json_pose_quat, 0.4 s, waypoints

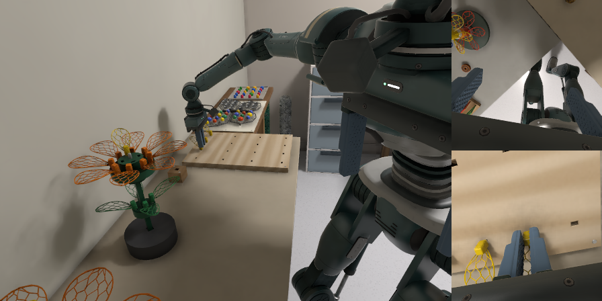R 340 -606 30, -6 3 -100, 53 85 -1, 10. L 311 237 345, 0 0 -100, -1 -100 0, 110. Base. Camera 512 404 518, -23 -86 -46, -95 30 -9
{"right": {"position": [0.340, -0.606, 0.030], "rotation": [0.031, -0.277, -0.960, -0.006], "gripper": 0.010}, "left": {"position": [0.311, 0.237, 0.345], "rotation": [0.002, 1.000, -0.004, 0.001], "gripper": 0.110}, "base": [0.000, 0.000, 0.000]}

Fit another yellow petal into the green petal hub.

{"right": {"position": [0.351, -0.590, 0.081], "rotation": [0.029, -0.229, -0.973, -0.004], "gripper": 0.007}, "left": {"position": [0.312, 0.236, 0.345]}}
